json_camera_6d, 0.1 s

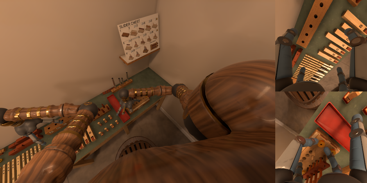R -90 163 930, 5 52 85, -56 -69 46, 31, tips 0 -27 179, 130 0 171, 2 24 177, -128 0 171. L -703 281 696, 0 56 83, 91 -35 24, 195, tips 0 110 179, 110 0 179, 0 -110 179, -110 0 179. Base. Head -25 56. Camera 1716, 0 -55 -83
{"right": {"position": [-0.090, 0.163, 0.930], "rotation": [-0.827, 0.502, -0.253, -0.559, -0.691, 0.457], "gripper": 0.031, "thumb": [0.000, -0.027, 0.179], "index": [0.130, 0.000, 0.171], "middle": [0.002, 0.024, 0.177], "ring": [-0.128, 0.000, 0.171]}, "left": {"position": [-0.703, 0.281, 0.696], "rotation": [-0.424, -0.753, 0.503, 0.906, -0.352, 0.236], "gripper": 0.195, "thumb": [0.000, 0.110, 0.179], "index": [0.110, 0.000, 0.179], "middle": [0.000, -0.110, 0.179], "ring": [-0.110, 0.000, 0.179]}, "base": [0.000, 0.000, 0.000], "head": [-0.438, 0.980]}

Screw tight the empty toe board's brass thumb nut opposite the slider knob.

{"right": {"position": [-0.089, 0.163, 0.930], "rotation": [-0.741, 0.594, -0.314, -0.670, -0.619, 0.410], "gripper": 0.033, "thumb": [0.000, -0.026, 0.178], "index": [0.140, 0.000, 0.163], "middle": [0.000, 0.027, 0.178], "ring": [-0.141, 0.000, 0.161]}, "left": {"position": [-0.704, 0.281, 0.696], "rotation": [-0.424, -0.753, 0.503, 0.906, -0.352, 0.236], "gripper": 0.195, "thumb": [0.000, 0.110, 0.179], "index": [0.110, 0.000, 0.179], "middle": [0.000, -0.110, 0.179], "ring": [-0.110, 0.000, 0.179]}, "base": [0.000, 0.000, 0.000], "head": [-0.435, 0.980]}
